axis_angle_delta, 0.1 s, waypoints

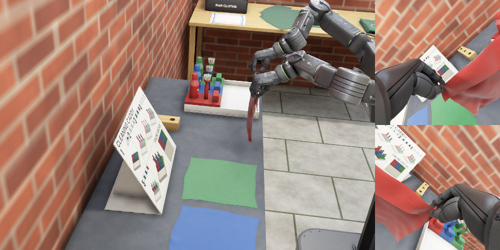R 541 -113 284, 26 0 -97, 97 0 26, 0, tips 15 31 104, 22 43 105, 5 41 105, -8 36 47, -18 36 43. L 542 109 283, 25 0 -97, -97 0 -25, 0, tips 13 -32 103, 20 -42 105, 4 -39 103, -8 -36 47, -18 -35 43. Base. Camera 637 1603 996, 9 -86 -50, -99 -13 4

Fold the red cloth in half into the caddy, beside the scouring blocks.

right position: -0.2 0.1 0.3; rotation: -0.58 0.81 -0.08 0.1; thumb: 0.2 2.8 -1.4; index: -0.6 -1.4 -0.7; middle: -0.2 -1.4 -0.9; ring: 0.0 -0.1 0.0; little: 0.0 0.0 0.0
left position: -0.1 0.1 0.3; rotation: 0.54 0.73 0.41 0.1; thumb: 0.3 -2.3 -1.1; index: -0.5 1.5 -0.8; middle: 0.0 1.1 -0.7; ring: 0.0 0.1 0.1; little: 0.0 0.1 0.1
base: 0.0 0.1 0.0
